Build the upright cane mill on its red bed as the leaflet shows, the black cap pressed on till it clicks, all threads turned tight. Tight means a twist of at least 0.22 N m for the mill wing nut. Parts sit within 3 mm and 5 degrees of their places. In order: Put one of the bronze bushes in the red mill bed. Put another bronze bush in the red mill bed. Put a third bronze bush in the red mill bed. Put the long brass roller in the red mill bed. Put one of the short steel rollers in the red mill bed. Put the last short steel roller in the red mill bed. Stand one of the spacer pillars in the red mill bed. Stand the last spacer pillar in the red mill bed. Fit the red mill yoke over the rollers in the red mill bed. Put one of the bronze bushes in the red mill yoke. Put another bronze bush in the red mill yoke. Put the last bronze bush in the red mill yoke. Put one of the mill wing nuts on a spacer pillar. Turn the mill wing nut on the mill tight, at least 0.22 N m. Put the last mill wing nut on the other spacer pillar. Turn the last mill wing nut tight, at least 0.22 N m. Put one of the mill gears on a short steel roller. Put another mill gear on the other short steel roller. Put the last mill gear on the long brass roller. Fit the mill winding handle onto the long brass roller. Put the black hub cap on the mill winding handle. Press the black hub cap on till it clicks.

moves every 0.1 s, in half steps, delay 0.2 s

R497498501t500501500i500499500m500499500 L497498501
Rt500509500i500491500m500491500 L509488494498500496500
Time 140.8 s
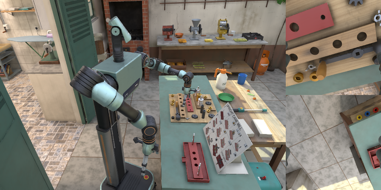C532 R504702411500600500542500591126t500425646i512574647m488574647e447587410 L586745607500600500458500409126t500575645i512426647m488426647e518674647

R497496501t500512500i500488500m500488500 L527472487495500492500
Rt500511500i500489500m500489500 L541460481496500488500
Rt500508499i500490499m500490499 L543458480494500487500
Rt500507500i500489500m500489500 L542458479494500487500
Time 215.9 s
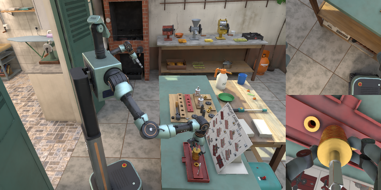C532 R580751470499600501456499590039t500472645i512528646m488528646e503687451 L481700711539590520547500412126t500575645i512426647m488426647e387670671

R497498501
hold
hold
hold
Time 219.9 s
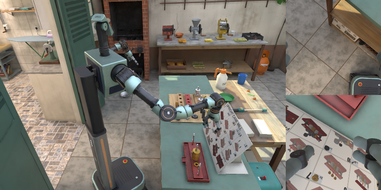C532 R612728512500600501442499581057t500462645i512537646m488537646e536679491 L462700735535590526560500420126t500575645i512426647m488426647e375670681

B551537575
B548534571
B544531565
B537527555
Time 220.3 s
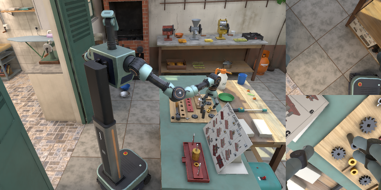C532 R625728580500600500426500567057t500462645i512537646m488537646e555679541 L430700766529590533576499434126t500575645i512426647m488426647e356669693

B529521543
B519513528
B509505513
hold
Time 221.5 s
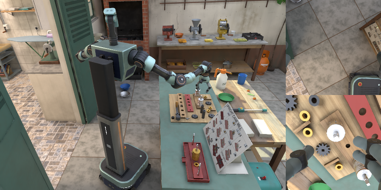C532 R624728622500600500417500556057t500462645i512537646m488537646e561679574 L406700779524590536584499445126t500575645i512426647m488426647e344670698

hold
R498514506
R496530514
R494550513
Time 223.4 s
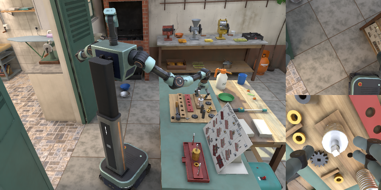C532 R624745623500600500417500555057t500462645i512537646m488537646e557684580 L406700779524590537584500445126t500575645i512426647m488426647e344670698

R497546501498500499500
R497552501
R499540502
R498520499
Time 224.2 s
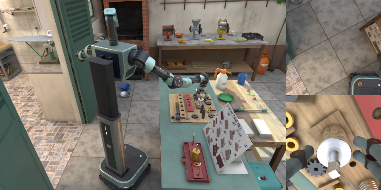C532 R624755624500600500417500555057t500462645i512537646m488537646e556686584 L406700779524590537584500445126t500575645i512426647m488426647e344669698

hold
Rt500504500i500497500m500497500
Rt500509498i500494499m500494499
Rt500522492i500484495m500484495
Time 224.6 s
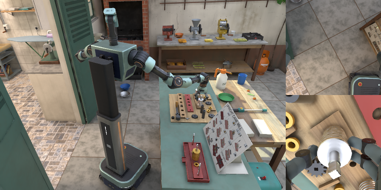C532 R624755624500600500417500555042t500470646i512529647m488530647e556686584 L406700779524590537584500445126t500575645i512426647m488426647e344670698

Rt500534485i500474491m500474491
Ri500474491m500474491
R498498499t500534485i500473491m500472491
Rt500533485
Ri500473491
Rm500473491
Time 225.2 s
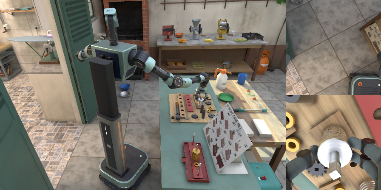C532 R624755623500600500417500555039t500472645i512528646m488528646e556686584 L406700779524590537584500445126t500575645i512426647m488426647e344670698

hold
R496496500
R496484500
R497470501
R500454500501496498500
R498438499501488498500
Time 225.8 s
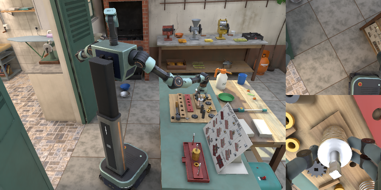C532 R624754624500600499417500555039t500472645i512528646m488528646e556686583 L407700779524590536584500445126t500575645i512426647m488426647e344670698

R496412495500470500500
R496390491500454500500
R496376483502442501500
R494378475502436501500
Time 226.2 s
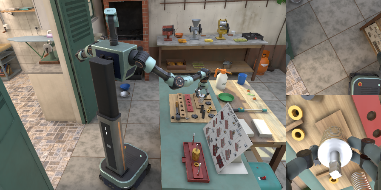C532 R624739623500600500408500538039t500472645i512528646m488528646e558683578 L407700779524590537584500445126t500575645i512426647m488426647e343669698

R495384459500434500500
R493396444501436498500
R493432436502450501500
R492460441502464501500
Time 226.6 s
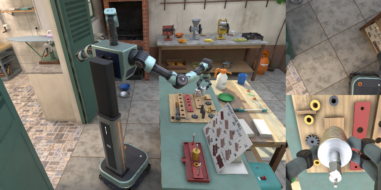C532 R624717616500600500400500493039t500472645i512528646m488528646e563674566 L407700779524590536584500445126t500575645i512426647m488426647e343669698

R492482464500482500500
R494490487500494500500
hold
hold
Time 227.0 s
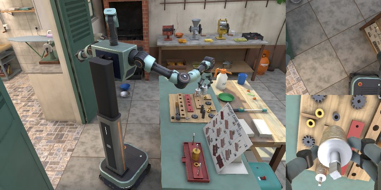C532 R623713608500600501403500476039t500472645i512528646m488528646e563667556 L407700778524590537584500445126t500575645i512426647m488426647e344670698

hold
hold
R493488496
R490488496
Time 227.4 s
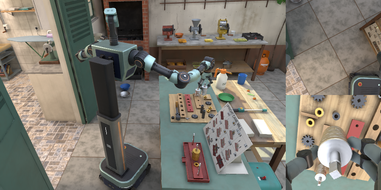C532 R623713608499600501403500476039t500472645i512528646m488528646e563667556 L407700779524590537584500445126t500575645i512426647m488426647e344669698

hold
hold
hold
B499500499
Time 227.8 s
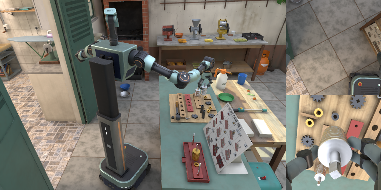C532 R623713608500600501403500477039t500472645i512528646m488528646e563666555 L407700779524590537584500445126t500575645i512426647m488426647e344669698

B496498491
B489495477
B481491462
B474488449
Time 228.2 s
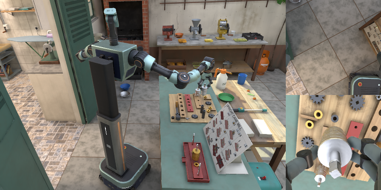C532 R623713602500600500402500479039t500472645i512528646m488528646e562666550 L411701779525590536582499443126t500575645i512426647m488426647e346669699

B469486439
B465486431
B462485425
B461484423
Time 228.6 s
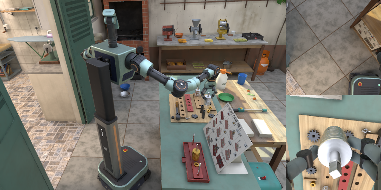C532 R619713563500600501400500493039t500472645i512528646m488528646e554666526 L435700768530590532573500432126t500575645i512426647m488426647e356668699

B462484425
B463485426
B467487434
B472489444
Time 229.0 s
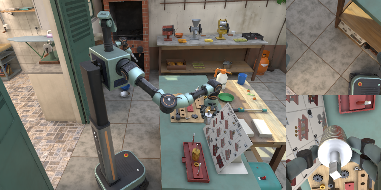C532 R600713500500600501402500518039t500472645i512528646m488528646e525666476 L472700744537590524554500416126t500575645i512426647m488426647e381669696

B478491456
B485493470
R497488508 B493496486
hold
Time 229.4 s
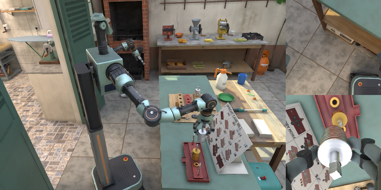C532 R583713468500600501405500531039t500472645i512528646m488528646e505666455 L488699727540590519543500410126t500575645i512426647m488426647e393670691

hold
hold
hold
hold
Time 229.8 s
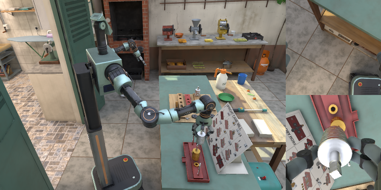C532 R583713468500600501405500531039t500472645i512528646m488528646e505667455 L490700727540590518542500409126t500575645i512426647m488426647e393670691

hold
hold
hold
hold
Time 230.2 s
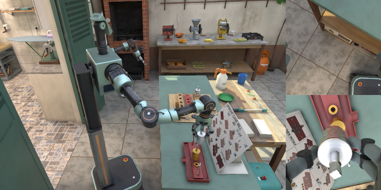C532 R582713467500600501405500531039t500472645i512528646m488528646e504666454 L489699726540590518542500409126t500575645i512426647m488426647e393669691

hold
R487490475
R478494448499500502500
R475522439
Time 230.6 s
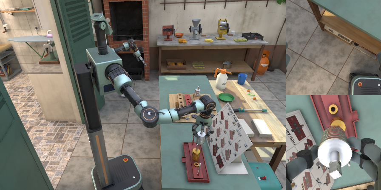C532 R583713466500600501405500531039t500472645i512528646m488528646e504665453 L490700727540590518542500409126t500575645i512426647m488426647e393669691

R480554452499502502500
R488584474
R494596494
R497598505
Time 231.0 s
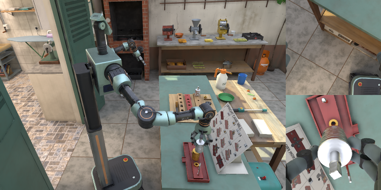C532 R579724456499600500405499532039t500472645i512528646m488528646e500665450 L489700726540590518542500409126t500575645i512426647m488426647e393670691

R497588505
R494562501
R493536500
R494510501
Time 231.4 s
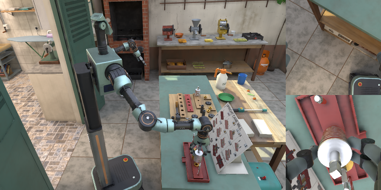C532 R579743456498600500405498532039t500472645i512528646m488528646e500674456 L490700727540590518542500409126t500575645i512426647m488426647e393670691

hold
hold
hold
hold
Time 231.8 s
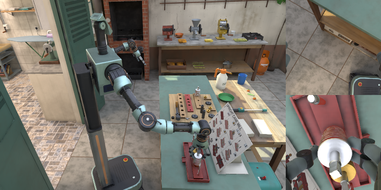C532 R579747456499600500405499532039t500472645i512528646m488528646e501677459 L489700726540590518542500409126t500575645i512426647m488426647e393670691

hold
R497490501
hold
hold
hold
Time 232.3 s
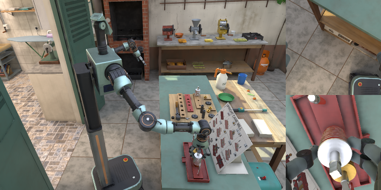C532 R579747456499600500405499532039t500472645i512528646m488528646e501678459 L489700726540590518542500409126t500575645i512426647m488426647e393670691

R498492503
R496494507
R496496507
R496500507
